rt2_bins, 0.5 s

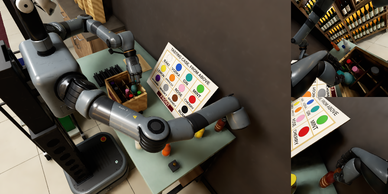R 648 -491 131, 14 8 -99, 83 53 16, 16, tips 17 29 124, 25 60 125, 6 62 125, -13 40 67. L 378 -73 184, 0 -2 -100, 16 99 -2, 11, tips 17 -33 123, 25 -58 124, 6 -62 124, -14 -43 56. Base. Camera 34 -705 911, 35 53 -77, 83 -56 -1

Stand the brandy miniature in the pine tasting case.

0 128 128 128 128 128 128 255 129 137 126 128 126 127 128 124 126 128 128 126 128 128 93 133 126 126 255 128 128 128 128 128 128 128 128 128 128 128 128 128 128 128
